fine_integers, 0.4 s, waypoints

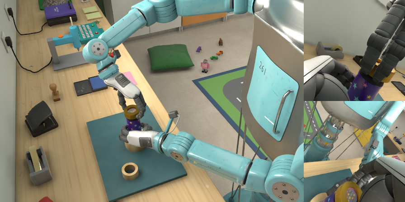R 492 -168 932, 0 -1 -100, -67 74 0, 47, tips 15 16 124, 24 78 126, 7 79 125. L 492 -162 860, 8 -92 -38, -100 -9 0, 40, tips 15 -18 124, 21 -74 125, 4 -74 125. Base. Camera 523 552 1536, -11 -77 -62, -98 18 -6
49234,-16840,93190,11248,-29271,82,4744,1484,1567,12419,2414,7770,12550,683,7850,12530,49232,-16215,86041,15627,-14357,10547,4025,1525,-1839,12440,2077,-7350,12514,395,-7379,12500,0,0,0

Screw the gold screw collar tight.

49292,-16841,93193,-2144,-31291,83,3251,1617,3220,12142,2293,6793,12436,608,6817,12317,49154,-16206,86022,15636,-14359,10552,2532,1631,-3577,12116,2036,-6117,12246,419,-6665,12316,-15,17,0
